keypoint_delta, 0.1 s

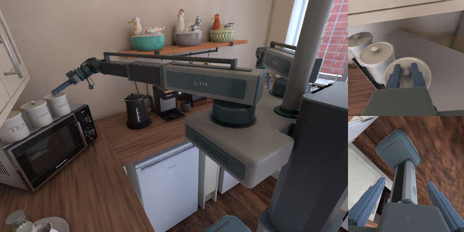R 511 384 1005, -5 94 -34, 99 1 -13, 80. L -620 263 834, -78 43 -46, -50 3 87, 19. Camera 1569, -2 46 89, 100 5 0

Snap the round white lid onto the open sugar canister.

R500500500 L500500500488502520511500480
